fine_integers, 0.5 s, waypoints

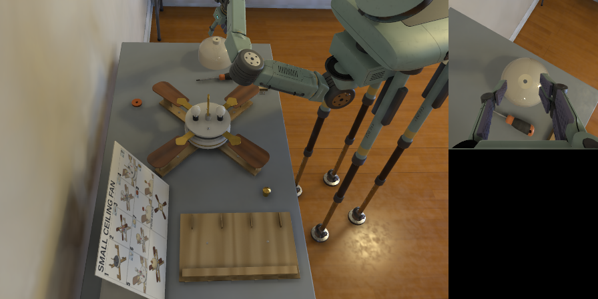R 470 -539 946, 10 -40 -91, -98 -18 -2, 60. Base. Camera 1072 824 2042, -27 -54 -79, -92 39 5
46989,-53900,94564,21868,-18295,4880,6002,0,0,0

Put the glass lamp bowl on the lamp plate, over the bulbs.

46531,-54725,94164,22264,-17697,4751,6001,-1,3,0
